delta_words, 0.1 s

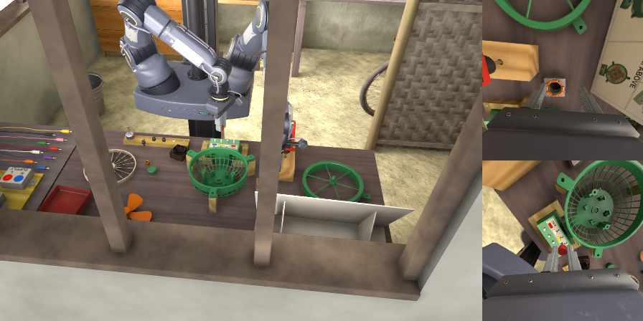R -60 923 1173, 0 100 0, -51 -1 -86, 16. L 120 994 994, 0 100 0, -10 0 -99, 65. Base. Camera 1085, 1 68 73, 100 -1 0

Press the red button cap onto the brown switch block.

R right 35 down 7 away 24 cw 1 close 9 L right 0 tipaway 0 B500500500
